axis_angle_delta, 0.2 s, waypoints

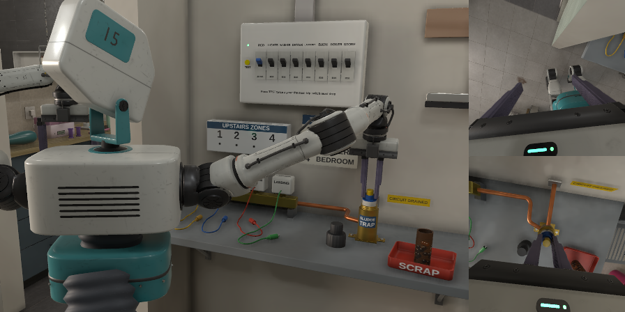R 217 -707 143, 10 -4 -99, -45 -89 -1, 24. L 300 165 225, 0 0 -100, 0 -100 0, 128. Base. Camera -955 -214 501, 98 -8 -20, -8 -100 1

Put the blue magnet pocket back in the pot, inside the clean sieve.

right position: 0.0 0.0 0.0; rotation: 0.30 0.95 0.01 2.3; gripper: 0.0
left position: 0.0 0.0 0.0
base: 0.0 0.0 0.0
